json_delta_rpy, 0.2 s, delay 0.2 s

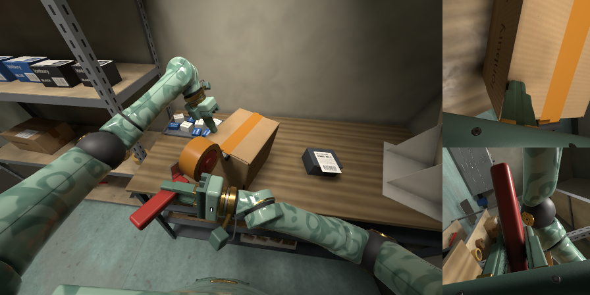R 290 134 271, 13 99 6, 10 -7 99, 22. L 566 57 232, -4 -40 -92, -51 -78 36, 0. Base. Head 3 45. Camera 126 4 577, 71 4 -71, 5 -100 0

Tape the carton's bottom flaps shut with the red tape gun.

{"right": {"position": {"x": -0.5, "y": -0.7, "z": -5.6}, "grip": 0.00}}
